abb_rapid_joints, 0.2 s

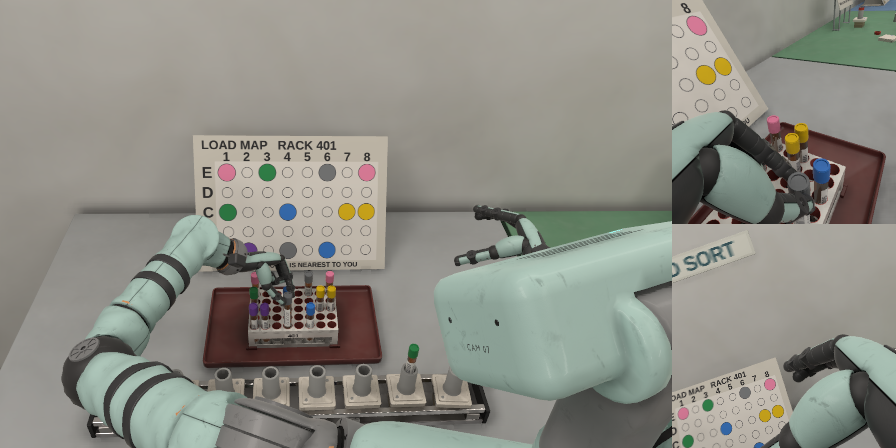R joints 49 15 -29 137 45 -106 136, 412 46 392, 30 88 -37, 95 -26 16, 81, tips 13 -10 103, 18 89 104, 3 90 105. L joints 32 64 -26 77 135 -76 8, 492 331 131, -28 -55 -79, -91 42 3, 6, tips 13 -25 105, 14 -48 106, 6 -37 53. Torso joints 325. Camera -219 154 883, 78 10 -62, 17 -98 5
T_ROB_R: MoveAbsJ [49.4,14.6,-29.3,136.5,45.3,-105.6,135.7], vmax, fine, tool0;
T_ROB_R: g_MoveTo 80.6;
T_ROB_R: Set_thumb [12.6,-10.3,103.3];
T_ROB_R: Set_index [17.8,89.0,104.3];
T_ROB_R: Set_middle [3.4,89.6,105.3];
T_ROB_L: MoveAbsJ [32.1,63.9,-25.7,77.1,134.8,-75.9,7.5], vmax, fine, tool0;
T_ROB_L: g_MoveTo 5.6;
T_ROB_L: Set_thumb [13.2,-24.7,104.9];
T_ROB_L: Set_index [13.7,-48.3,106.1];
T_ROB_L: Set_middle [5.5,-37.5,53.4];
Set_torso [325.2];

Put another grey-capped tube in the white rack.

T_ROB_L: MoveAbsJ [31.2,62.5,-25.7,76.0,133.8,-75.2,5.7], vmax, fine, tool0;
T_ROB_L: g_MoveTo 0.0;
T_ROB_L: Set_thumb [13.7,-34.9,101.9];
T_ROB_L: Set_index [15.5,-38.6,103.1];
T_ROB_L: Set_middle [5.5,-37.5,53.3];
